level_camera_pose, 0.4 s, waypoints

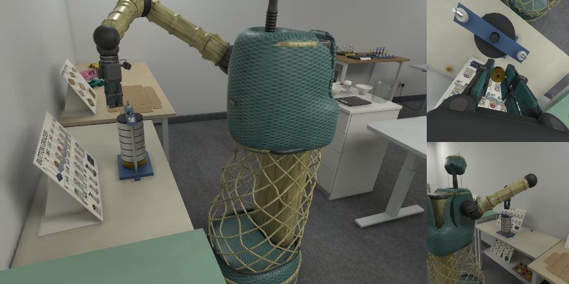R -365 374 1067, 0 100 0, 55 0 -83, 25. Base. Camera 698, 2 45 89, 100 -4 0
R409594517500600500555500417025 B500500500

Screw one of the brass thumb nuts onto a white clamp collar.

R422590509501600500591499458000
